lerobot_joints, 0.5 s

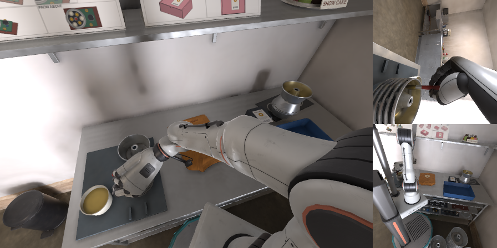R joints -59 6 131 -84 -80 14, 88 489 1073, -16 73 -66, -99 -11 11, 8, tips 20 50 176, 33 79 177, 9 80 179, -14 61 79, -31 59 72. Torso joints 583. Base. Head 26 50. Camera 9 192 1645, 58 28 -77, 44 -90 0
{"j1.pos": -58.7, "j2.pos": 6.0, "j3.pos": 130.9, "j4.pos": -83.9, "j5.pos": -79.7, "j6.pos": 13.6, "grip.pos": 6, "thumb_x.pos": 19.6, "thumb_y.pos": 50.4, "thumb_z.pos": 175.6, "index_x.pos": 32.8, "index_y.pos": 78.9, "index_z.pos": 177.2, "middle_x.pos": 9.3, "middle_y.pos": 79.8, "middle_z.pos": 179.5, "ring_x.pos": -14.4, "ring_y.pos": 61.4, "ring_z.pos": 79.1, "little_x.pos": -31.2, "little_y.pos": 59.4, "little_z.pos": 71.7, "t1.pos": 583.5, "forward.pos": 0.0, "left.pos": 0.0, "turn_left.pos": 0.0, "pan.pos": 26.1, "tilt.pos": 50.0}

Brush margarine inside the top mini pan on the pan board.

{"j1.pos": -58.2, "j2.pos": 15.6, "j3.pos": 118.2, "j4.pos": -84.7, "j5.pos": -81.3, "j6.pos": 17.3, "grip.pos": 0, "thumb_x.pos": 24.8, "thumb_y.pos": 73.5, "thumb_z.pos": 167.6, "index_x.pos": 30.9, "index_y.pos": 65.0, "index_z.pos": 171.2, "middle_x.pos": 8.2, "middle_y.pos": 69.7, "middle_z.pos": 174.5, "ring_x.pos": -15.0, "ring_y.pos": 61.2, "ring_z.pos": 79.5, "little_x.pos": -30.2, "little_y.pos": 58.7, "little_z.pos": 72.7, "t1.pos": 583.5, "forward.pos": 0.0, "left.pos": 0.0, "turn_left.pos": 0.0, "pan.pos": 26.1, "tilt.pos": 50.0}
